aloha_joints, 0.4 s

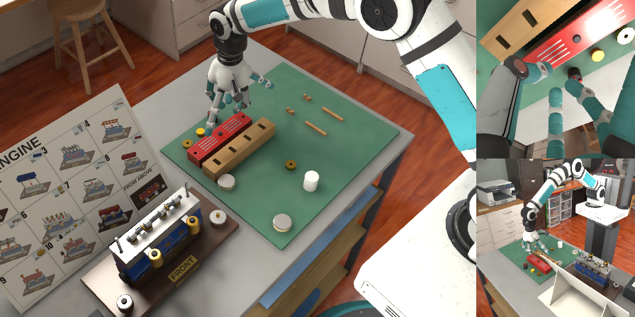R joints -4 47 80 0 53 -2, 693 47 115, 0 0 -100, 99 10 0, 23, tips 0 -19 147, 113 -37 129, 12 16 146, -11 16 147, -113 -37 129. Torso joints 757. Base. Camera 43 588 951, 47 -41 -78, -65 -76 1
[-0.073, 0.814, 1.397, -0.002, 0.924, -0.030, 0.15, 0.000, -0.019, 0.147, 0.113, -0.037, 0.129, 0.012, 0.016, 0.146, -0.011, 0.016, 0.147, -0.113, -0.037, 0.129, 0.757, 0.000, 0.000, 0.000]

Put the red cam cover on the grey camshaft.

[-0.139, 0.833, 1.423, 0.001, 0.878, 0.034, 0.11, 0.000, -0.017, 0.146, 0.113, -0.036, 0.130, 0.010, 0.013, 0.145, -0.010, 0.014, 0.146, -0.113, -0.036, 0.129, 0.757, 0.000, 0.000, 0.000]
